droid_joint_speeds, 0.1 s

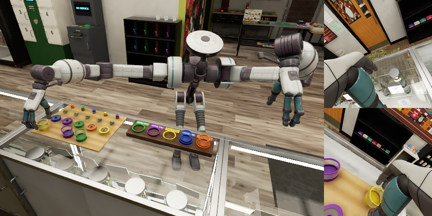R joints -8 94 62 63 88 -71 -6, 637 -915 57, -1 0 -100, 94 -33 -1, 70, tips 21 12 153, 30 102 155, 6 102 155. L joints 146 39 -73 87 76 -95 45, 832 172 264, 0 0 -100, -100 0 0, 119, tips 21 14 152, 30 -130 154, 6 -130 154. Torso joints 281. Base. Camera 1462 -301 678, -84 2 -54, 1 100 2

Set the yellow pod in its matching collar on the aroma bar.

[-0.01, -0.02, -0.02, 0.02, 0.00, 0.03, 0.00, 0.48, 0.000, 0.015, 0.000, 0.000, -0.017, 0.000, 0.000, -0.022, 0.000, 0.00, 0.00, 0.00, 0.00, 0.00, 0.00, 0.00, 0.00, 0.000, 0.000, 0.000, 0.000, 0.000, 0.000, 0.000, 0.000, 0.000, 0.000, 0.000, 0.000, 0.00]
